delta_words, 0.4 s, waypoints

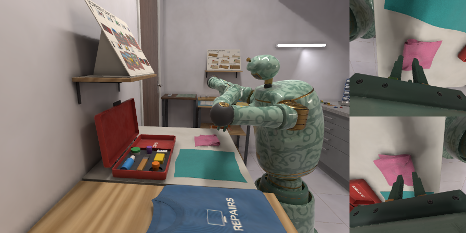R 260 327 1115, -21 97 -12, 98 20 -9, 22. L 260 325 1030, -19 97 17, -97 -21 10, 22. Base. Camera 427, 0 24 97, 100 -1 0

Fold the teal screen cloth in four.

R right 0 tipaway 0 L right 0 tipaway 0 B500506500
